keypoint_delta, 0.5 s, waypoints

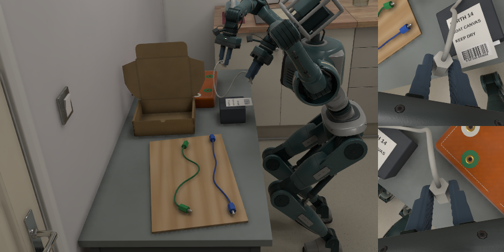R 109 723 1873, -24 96 -16, -77 -9 64, 22. L 208 726 1696, -54 81 -24, 48 53 70, 22. Base. Camera 1730, -3 49 87, 100 7 0

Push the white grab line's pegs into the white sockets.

R500500500484498514516502486 L500500500490488485510511515 B500500500
